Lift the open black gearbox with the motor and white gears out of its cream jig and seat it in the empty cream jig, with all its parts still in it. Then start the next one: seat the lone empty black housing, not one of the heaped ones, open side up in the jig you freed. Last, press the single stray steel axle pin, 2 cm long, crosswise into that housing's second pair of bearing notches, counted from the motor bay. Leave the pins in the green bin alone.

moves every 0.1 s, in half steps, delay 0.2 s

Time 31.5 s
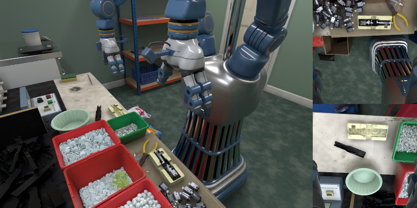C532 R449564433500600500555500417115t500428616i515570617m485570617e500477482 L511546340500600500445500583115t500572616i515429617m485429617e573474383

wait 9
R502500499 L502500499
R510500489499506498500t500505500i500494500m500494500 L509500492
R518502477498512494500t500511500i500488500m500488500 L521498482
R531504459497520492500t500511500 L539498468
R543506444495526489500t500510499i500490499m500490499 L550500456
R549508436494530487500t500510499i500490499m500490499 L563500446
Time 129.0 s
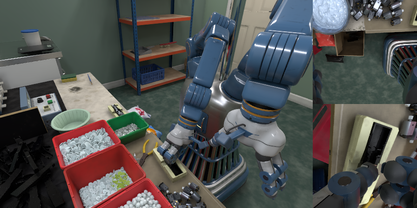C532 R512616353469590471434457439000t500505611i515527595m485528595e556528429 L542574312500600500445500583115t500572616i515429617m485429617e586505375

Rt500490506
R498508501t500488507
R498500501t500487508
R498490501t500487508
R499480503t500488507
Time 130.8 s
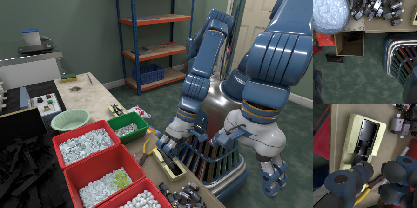C532 R511609352474593474429463440006t500499614i515527595m485528595e553525431 L542574312500600500445500583115t500572616i515429617m485429617e586505375

R491506494511514469500
R491506494511514469500
R494508494509514470500
R494512494508512476500
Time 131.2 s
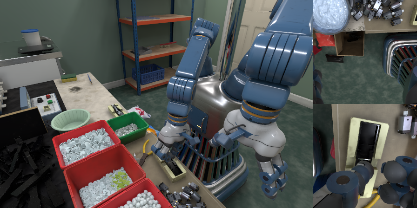C532 R509610351493598484417485446006t500499614i515527595m485528595e541533428 L542574312500600500445500583115t500572616i515429617m485429617e586505375

R496514498505508482500
R497514499504504491500
R500512500501502497500
R503512501
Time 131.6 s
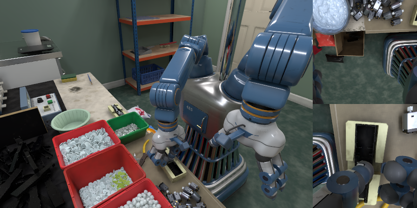C532 R508613350510599490412504453006t500499614i515527595m485528595e531547427 L542574312500600500445500583115t500572616i515429617m485429617e586505375

R500512500
R500516500t500499501
R500520500t500498501
R498524501
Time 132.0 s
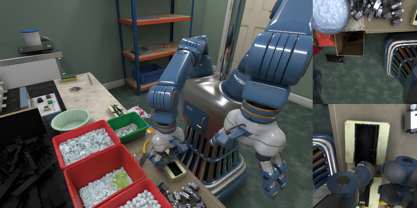C532 R508614350511599490412505454004t500501613i515527595m485528595e530549426 L542573312500600500445500583115t500572616i515429617m485429617e586505375

R498526501
R498526501
Rt500493505
Rt500492506
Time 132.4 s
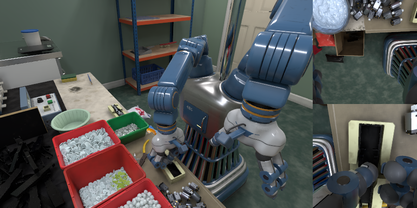C532 R508615350511599489412505454001t500505610i515527595m485528595e530549426 L543573312500600500445500583115t500572616i515429617m485429617e586505375

Rt500491506
R499520503
R499512503
R499502503t500489507
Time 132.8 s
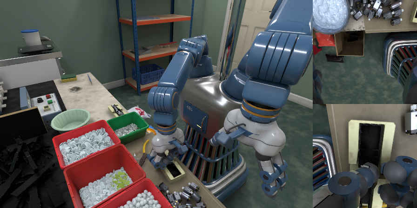C532 R508615350511599489411505454000t500505610i515527595m485528595e530550426 L542573312500600500445500583115t500572616i515429617m485429617e586505375

R501490502500500500500t500488507
R504482502498498501500t500488507
R506480501496494512500
R504484502492490524500t500502499
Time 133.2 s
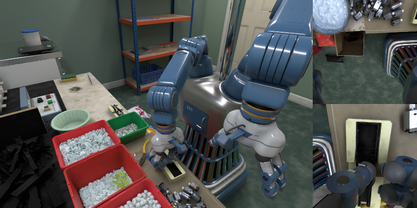C532 R508615350511599490411505454006t500499614i515527595m485528595e530548427 L542574312500600500445500583115t500572616i515429617m485429617e586505375

R505488504489486528500t500505497
R506488506491486527500t500506497
R507490503492488529500t500504498
R507490503491488530500
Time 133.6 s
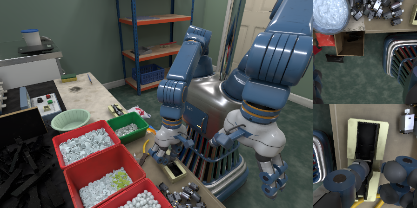C532 R509611350498599485415490448010t500495617i515527595m485528595e538536428 L542574312500600500445500583115t500572616i515429617m485429617e586505375

R508492505489486528500
R506490506491486527500
R505494504493490523500
R503494501495494518500
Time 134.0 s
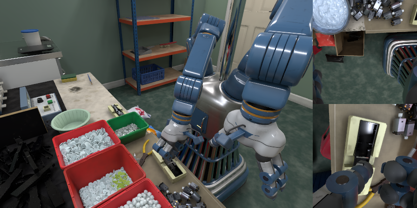C532 R510609351479595477425469441006t500499615i515527595m485528595e549527430 L542574312500600500445500583115t500572616i515429617m485429617e586505375

R501498502498496508500
hold
hold
hold
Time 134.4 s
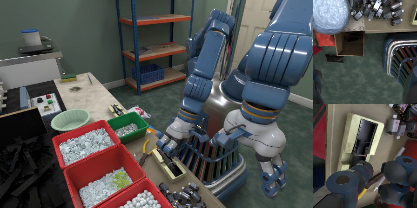C532 R511608352469591472433458438006t500499615i515527595m485528595e555524431 L542574312500600500445500583115t500572616i515429617m485429617e586505375

R502500499502504492500
R499504498505508482500
R497506499507510474500
R499508498509512470500
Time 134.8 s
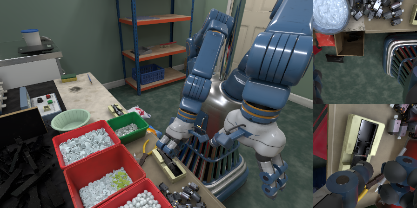C532 R511609352472592473430461439006t500499615i515527595m485528595e554525431 L542574312500600500445500583115t500572616i515429617m485429617e586505375

R498506497510512467500
R498508497510512467500
R497508499510514467500
R497508499509514470500
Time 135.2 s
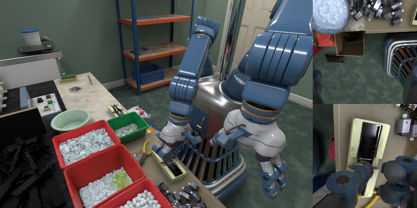C532 R510610351492598482419483444006t500499615i515527595m485528595e543530429 L542574312500600500445500583115t500572616i515429617m485429617e586505375

R497510499507510477500
R500514500504506483500
R502514499502502492500
R502514499501500497500
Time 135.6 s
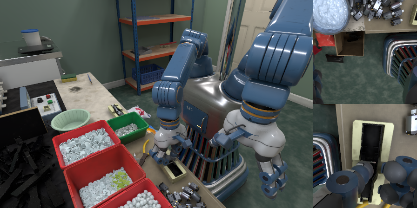C532 R510612351510599488413503451006t500499615i515527595m485528595e533540428 L542574312500600500445500583115t500572616i515429617m485429617e586505375

R500512500
R498510501
R498514501
R498520501
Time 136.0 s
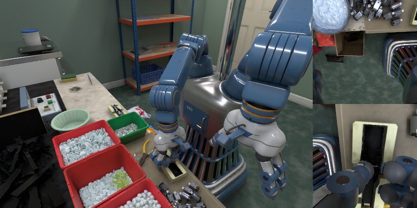C532 R510615351513598488413505451006t500499614i515527595m485528595e531544427 L542574312500600500445500583115t500572616i515429617m485429617e586505375

R498524501
R497528502
R496530500
R496534500
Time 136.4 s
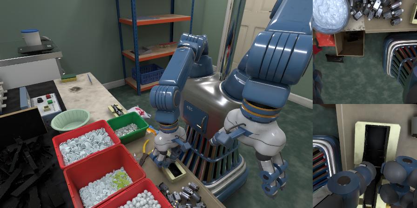C532 R510615351513598487413505451003t500502612i515527595m485528595e531544427 L543573312500600500445500583115t500572616i515429617m485429617e586505375

Rt500494504
Rt500492505
Rt500490506
Rt500489507
R495530503t500488507
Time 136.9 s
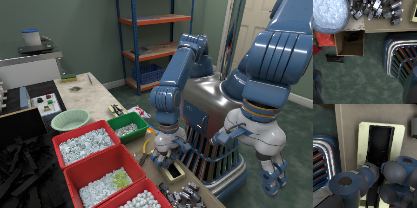C532 R510616350512598487413504451000t500505610i515527595m485528595e531545427 L543573313500600500445500583115t500572616i515429617m485429617e586505375

R494522506
R493512507t500487507
R494506506501496509500t500487508
R499502506497490521500
R503500505494488528500t500487507e549452502
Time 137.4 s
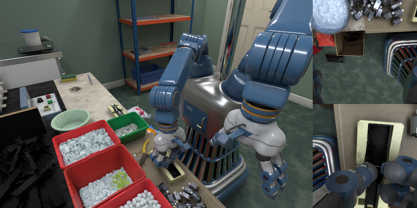C532 R510615350512598487413504451003t500502612i515527595m485528595e531544427 L542574312500600500445500583115t500572616i515429617m485429617e586505375

R503500505492486529500t500490505
R503498505491486530500t500492504
R503498505492486531500t500493503
R502496503492488531500t500495502
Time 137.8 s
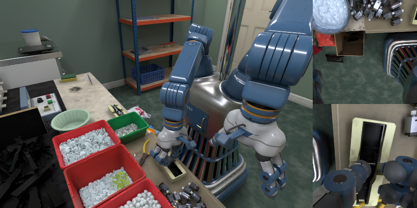C532 R509614351496598483418487444010t500495616i515527595m485528595e539535428 L542574312500600500445500583115t500572616i515429617m485429617e586505375

R502494503492488529500t500497501
R501494502492488524500t500499500
R503494501493492519500t500502499
R501496502498496511500t500505498
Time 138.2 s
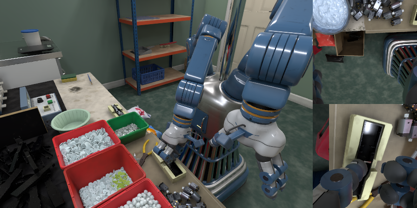C532 R510613352476594475429466439014t500491618i515527595m485528595e550528429 L542574312500600500445500583115t500572616i515429617m485429617e586505375

Rt500506497
hold
Rt500504498
Rt500503498
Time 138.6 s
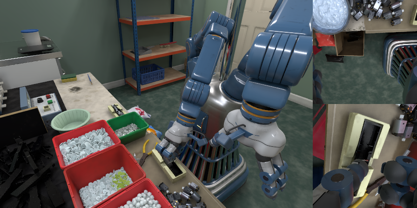C532 R510612352469591472435458437011t500494617i515527595m485528595e555527430 L542574312500600500445500583115t500572616i515429617m485429617e586505375

R499500498504504491500t500503498
R498500497504508481500t500502499
R495500496507510474500
R493498497509512470500
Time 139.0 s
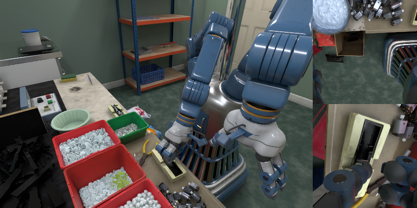C532 R510612352471592473433461437007t500498614i515527595m485528595e553527429 L542574312500600500445500583115t500572616i515429617m485429617e586505375

R493500497512514466500
R493500497511514465500
R495502496509514466500
R495502496508512469500
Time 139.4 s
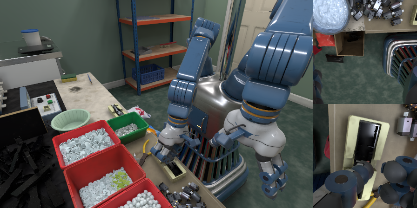C532 R509612351490598481421481442006t500499614i515527595m485528595e541533428 L542574312500600500445500583115t500572616i515429617m485429617e586505375

R496506498507508477500
R497510499504506488500
R500512500
R500512500
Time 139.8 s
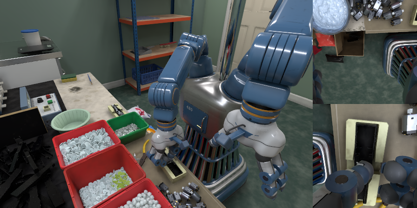C532 R507613350511599488414503449006t500499614i515527595m485528595e530545427 L542574312500600500445500583115t500572616i515429617m485429617e586505375

R499510498
R500516500
R498520501
R498524501
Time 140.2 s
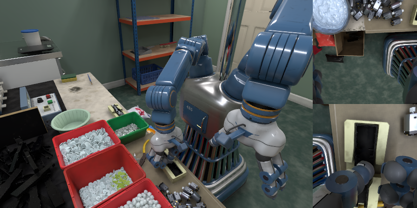C532 R507615350512599488414505450005t500500614i515527595m485528595e529548427 L542574312500600500445500583115t500572616i515429617m485429617e586505375

R498528501502500499500
R499530503
R499534503
R498536504t500494504
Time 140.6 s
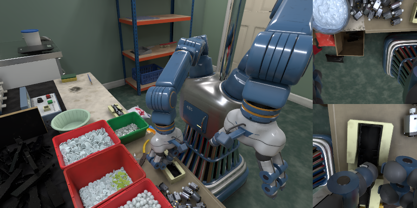C532 R508615350513598487414505450001t500504611i515527595m485528595e529549427 L543573312500600500445500583115t500572616i515429617m485429617e586505375

R498534504t500492505
Rt500490507
Rt500488508
Rt500487509
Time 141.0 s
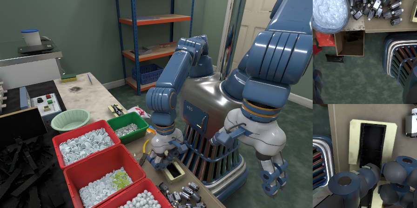C532 R508616350513598487414505450000t500507608i515527595m485528595e529549427 L543573313500600500445500583115t500572616i515429617m485429617e586505375

R498532504t500487509
R498536504t500485509
R498542504t500484510
R498546504t500483510
R498548504t500480512
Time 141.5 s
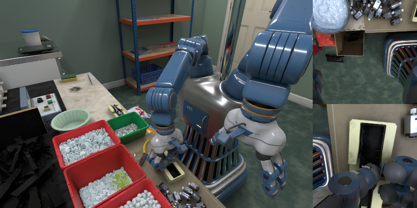C532 R508616349512598487414504450000t500507609i515527595m485528595e529549427 L543573313500600500445500583115t500572616i515429617m485429617e586505375

R499550506t500479512
Rt500478512
Rt500476513
Rt500476513
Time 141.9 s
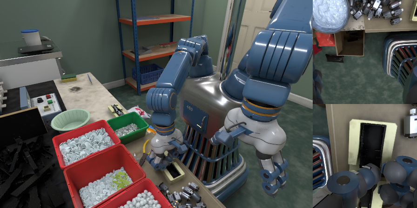C532 R507616349512598486414503450000t500507608i515527595m485528595e529549427 L543573313500600500445500583115t500572616i515429617m485429617e586505375

R499546506
R500538507t500476513
R500528507
R502516506505500497500t500480512
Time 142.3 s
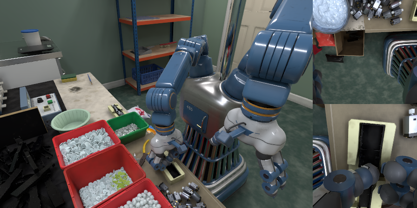C532 R507616349512598486414503450000t500505608i515527595m485528595e529549427 L543573313500600500445500583115t500572616i515429617m485429617e586505375

R504506507t500480511
R504496507502500499500t500484509
R503488505500498500500t500488506
R505484504498494508500t500494503
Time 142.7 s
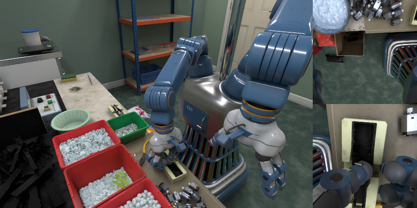C532 R507615349513598487413505450009t500496615i515527595m485528595e529548427 L542574312500600500445500583115t500572616i515429617m485429617e586505375

R506482501494492520500t500503500
R507484503491490527500t500508497
R508488505491486530500t500509497e555442505
R508490505491486530500t500506497e559450507 L500500500
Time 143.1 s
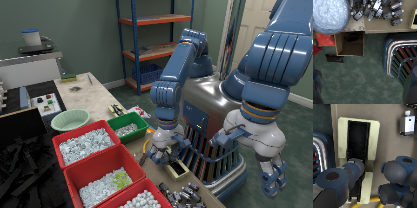C532 R508612350504599484416495446017t500488619i515527595m485528595e532540428 L542574312500600500445500583115t500572616i515429617m485429617e586505375

R508490505491486530500t500504498
R505490504492486531500t500505498
R507492503491488530500
R507492503492490524500
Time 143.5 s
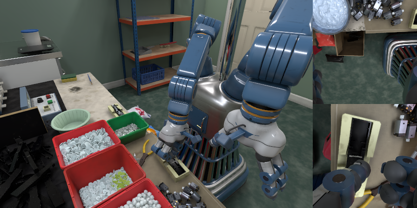C532 R509610351485596477426473439009t500496616i515527595m485528595e544529430 L542574312500600500445500583115t500572616i515429617m485429617e586505375

R505494504495492518500
R501496502498496511500
hold
hold
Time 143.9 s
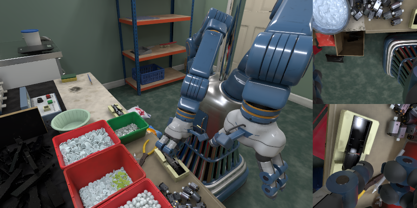C532 R510608352471591470436458436006t500499614i515527595m485528595e554524431 L542574312500600500445500583115t500572616i515429617m485429617e586505375

hold
R503490508
R506476517
R513456532
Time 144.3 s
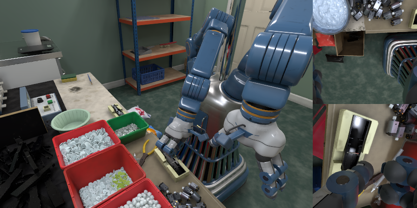C532 R510608352470591470436458436006t500499614i515527595m485528595e555524431 L542574312500600500445500583115t500572616i515429617m485429617e586505375

R518444548
R523444566
R526450578
R526456578
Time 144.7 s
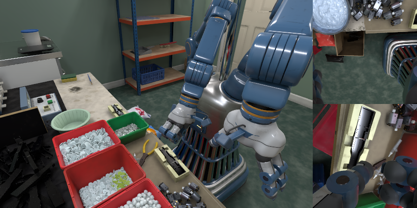C532 R513598360470591470436457436006t500499614i515527595m485528595e558514437 L542574312500600500445500583115t500572616i515429617m485429617e586505374

R524466570
R516476551
R510486531
R504494514
